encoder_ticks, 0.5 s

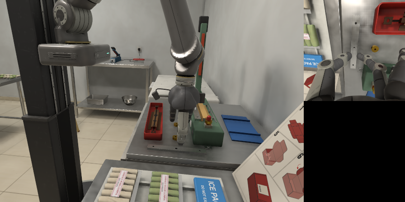R joints 19 47 -6 110 -3 25 -123, 515 -219 56, 0 -6 -100, 0 100 -6, 14, tips 0 -20 176, 30 125 157, 0 17 178, -30 124 157. Torso joints 944. Base. Camera 471 -794 366, -10 94 -32, 99 11 3
2263,2578,1979,3303,2019,2338,649,14,0,-20,176,30,125,157,0,17,178,-30,124,157,944,0,0,2048

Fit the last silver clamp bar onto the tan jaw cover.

2268,2618,1984,3292,2028,2305,665,3,0,-15,176,30,125,157,0,12,178,-30,124,157,944,0,0,2048
